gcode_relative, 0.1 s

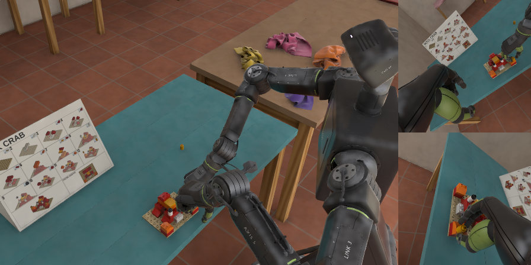R 462 33 65, 2 2 -100, 72 69 3, 16, tips 14 30 124, 23 61 125, 5 61 125, -10 43 56, -22 41 51. L 400 289 337, 0 -1 -100, -88 47 0, 25, tips 14 -19 124, 15 -75 125, 6 -43 74, -10 -40 66, -21 -39 60. Base. Camera 257 917 1164, 17 -74 -65, -97 -26 4

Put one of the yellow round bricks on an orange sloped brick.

T1 G91 G1 X0.0 Y0.0 Z0.0 A0.0 B0.0 C0.0 S26.4
T1 M100 (thumb) 0.1 2.1 -0.3
T1 M100 (index) 0.0 -1.6 0.5
T1 M100 (middle) 1.0 -1.6 0.5
T1 M100 (ring) 0.0 0.7 3.3
T2 G91 G1 X0.0 Y0.0 Z0.0 A0.0 B0.0 C0.0 S25.0
